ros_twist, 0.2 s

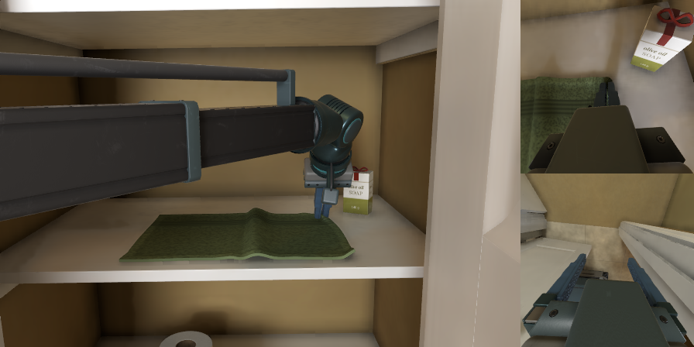R 793 -169 785, 0 0 -100, 0 -100 0, 80. L 551 932 837, 1 62 -78, 100 -2 0, 3. Camera 432 131 1065, 0 98 -18, 100 0 -1

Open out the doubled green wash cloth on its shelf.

right_twist: {linear: {x: 0.000, y: 0.000, z: 0.000}, angular: {x: 0.00, y: 0.00, z: 0.00}}
right_gripper: {position: 0.080}
left_twist: {linear: {x: -0.008, y: -0.007, z: 0.014}, angular: {x: 0.10, y: 0.02, z: 0.04}}
left_gripper: {position: 0.003}
